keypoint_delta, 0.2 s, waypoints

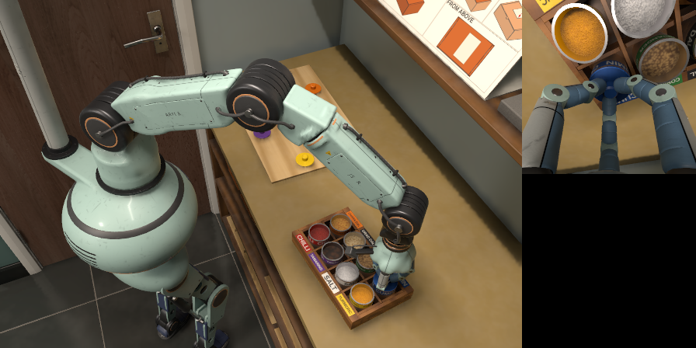R 246 1011 563, 1 100 0, 49 0 87, 12, tips 0 -12 145, 13 8 145, -13 8 145. Base. Camera 1090, -3 75 66, 100 4 0

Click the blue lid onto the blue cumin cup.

R499501500506500511495500491t500512493i484490490m516490490 B500500500
